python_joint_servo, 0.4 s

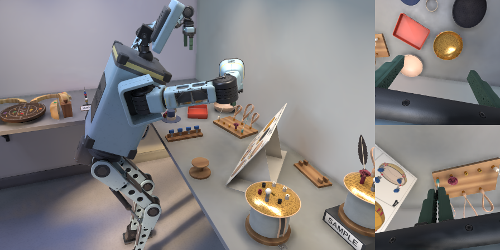R joints 128 27 -92 94 93 -87 50, 543 -98 220, 15 4 -99, -30 95 -1, 5. L joints 167 59 -112 83 113 -115 24, 456 437 421, 0 0 -100, 0 100 0, 110. Torso joints 410. Base. Camera -91 -1370 774, 26 86 -44, 96 -29 1
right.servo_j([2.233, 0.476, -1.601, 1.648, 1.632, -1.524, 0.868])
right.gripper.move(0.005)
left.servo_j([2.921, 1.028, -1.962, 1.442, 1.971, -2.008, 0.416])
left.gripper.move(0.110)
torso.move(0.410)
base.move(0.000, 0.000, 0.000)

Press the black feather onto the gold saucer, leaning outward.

right.servo_j([2.281, 0.758, -1.530, 1.840, 1.709, -1.595, 0.595])
right.gripper.move(0.000)
left.servo_j([2.924, 1.027, -1.961, 1.440, 1.971, -2.010, 0.416])
